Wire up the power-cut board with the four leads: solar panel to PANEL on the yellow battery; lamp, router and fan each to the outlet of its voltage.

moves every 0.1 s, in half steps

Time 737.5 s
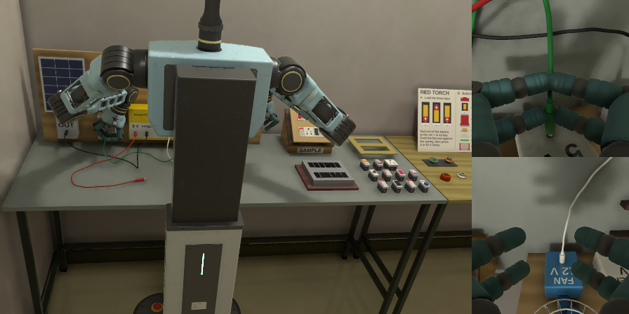C529 R542677620498599517401501484039t519472612i519528612m481528612r481472612e601644565 L395705620461592489410460485000t519505608i519494608m481489607r481510607e387644556

L499500506
L499500506
L499500506
L499498506
hold
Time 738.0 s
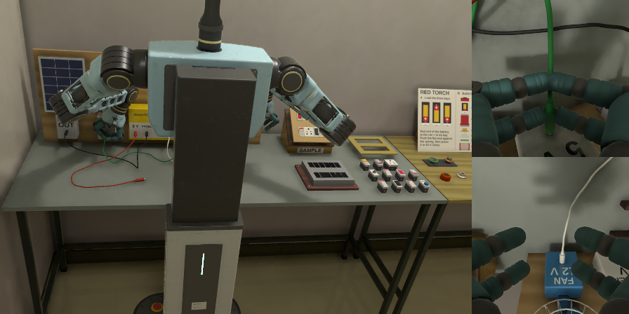C529 R542677620498599517401501484039t519472612i519528612m481528612r481472612e601644565 L395705622461592489410460485000t519505608i519494608m481489607r481510607e388644557

hold
hold
L500500502
hold
L499500506
L497500508
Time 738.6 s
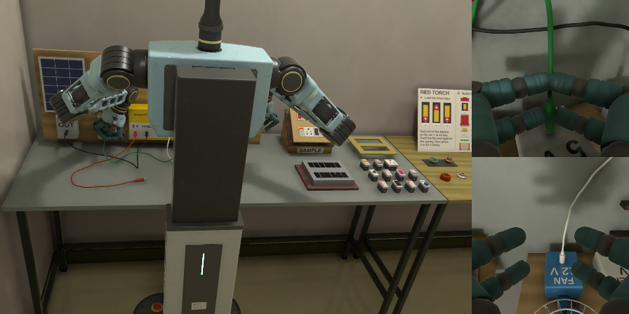C529 R542677620498599517401501484039t519472612i519528612m481528612r481472612e601644565 L395706622461592490410460485000t519505608i519494608m481489607r481510607e388644557

L496500511
L496500513
L497500514
L498498512
L498498512
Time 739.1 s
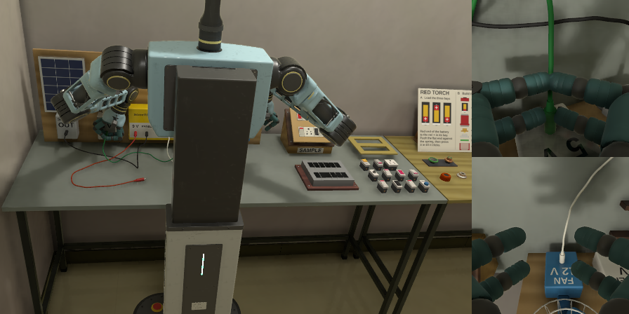C529 R542677619498599517401501484039t519472612i519528612m481528612r481472612e601644565 L395706623461591489410460485000t519505608i519494608m481489607r481510607e389644559

hold
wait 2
L500498502
L499498496t500490492i500515487
L499500496t500495494i500509491m500510492r500490492
Lt500505499i500498498m500501499r500500499
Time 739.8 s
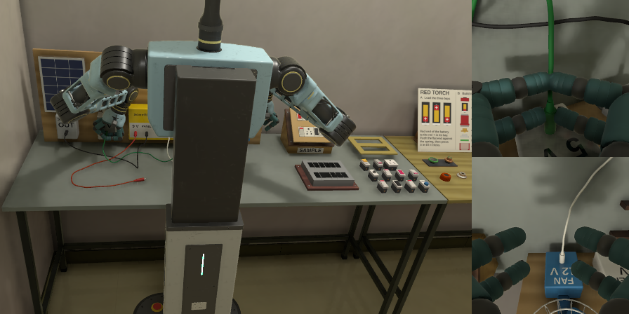C529 R542677620498599517401501484039t519472612i519528612m481528612r481472612e601644565 L395706623461592490410460485000t519505608i519494608m481489607r481510607e389644558

Lt500510501i500489501m500494502r500507502
Lt500511501i500487501m500492502r500508502
Lt500512502i500487502m500492502r500507502
Lt500506501i500494501m500495501r500504501
Lt500502500i500499500m500499500r500501500
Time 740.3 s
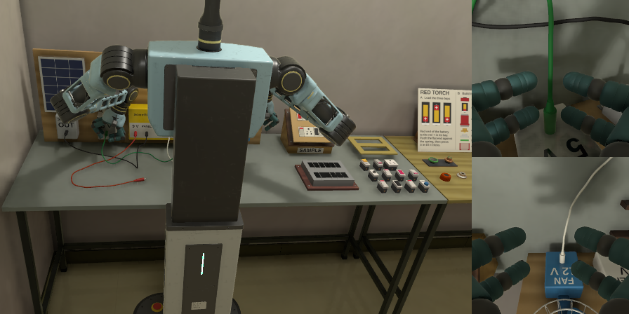C529 R542677620498599516401501484039t519472612i519528612m481528612r481472612e601644565 L395706623461592490410460485020t519518609i519482609m481482609r481518609e389644558

hold
hold
hold
hold
L500496498
L505490495
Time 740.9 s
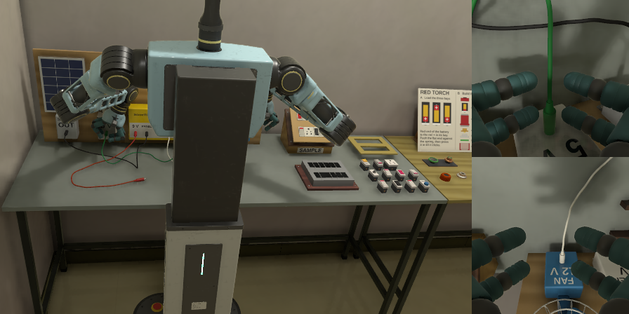C529 R542677620498599517401501484039t519472612i519528612m481528612r481472612e601644565 L395706623461592489410460485020t519518609i519482609m481482609r481518609e389644558

L512480490
L527470472505504497500
L540466457509510494500
L550472440521524484500
L553480432531542473500t500506500i500494500m500494500r500506500
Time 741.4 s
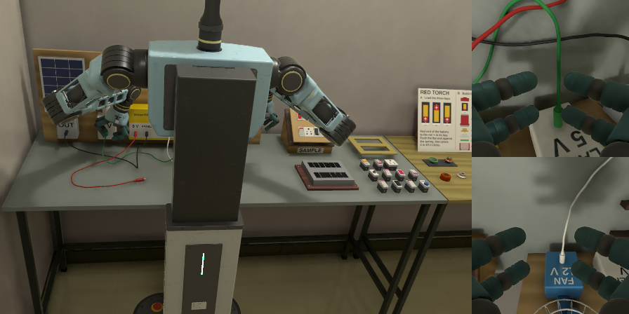C529 R542677620498599516401501484039t519472612i519528612m481528612r481472612e601644565 L401701617465594499407465489020t519518609i519482609m481482609r481518609e385643552

L554490429536560472500t500508502i500492502m500492502r500508502
L554494429533574474500
L554500427523582484500
L554504425512588492500
L556508425498588500500m500499500
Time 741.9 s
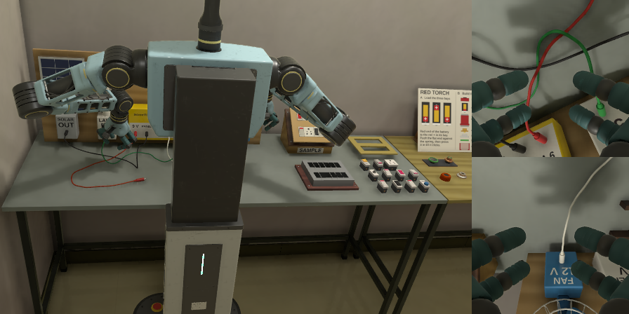C529 R542677620498599517401501484039t519472612i519528612m481528612r481472612e601644565 L411700603485595528409476533035t519526611i519474611m481474611r481526611e372630533

L554510427485588503500
L552512428475584506500
L549516430467582504500
L551520432463582503500
L553522432463578501500
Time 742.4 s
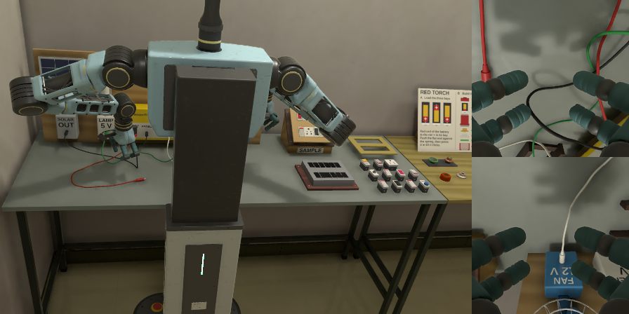C529 R542677620498599517401501484039t519472612i519528612m481528612r481472612e601644565 L422704589495599515443484581036t519526611i519474611m481474611r481526611e371627531

L555526433472568499500
L553528434480552496500
L545524445489534496500
L534516457
L521510473
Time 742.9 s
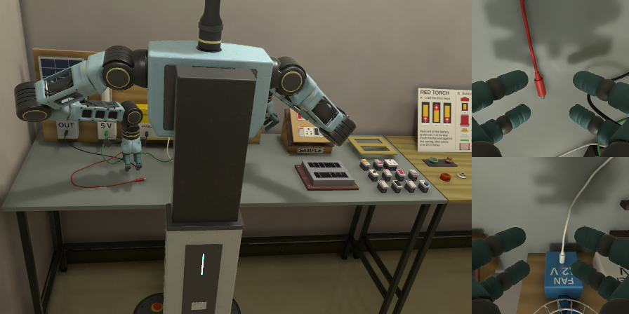C529 R542677620498599517401501484039t519472612i519528612m481528612r481472612e601644565 L430708579499600505468495595036t519526611i519474611m481474611r481526611e373631532

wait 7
L498500498
hold
hold
hold
L498506498500498500500t500496498i500503498m500504498r500496498
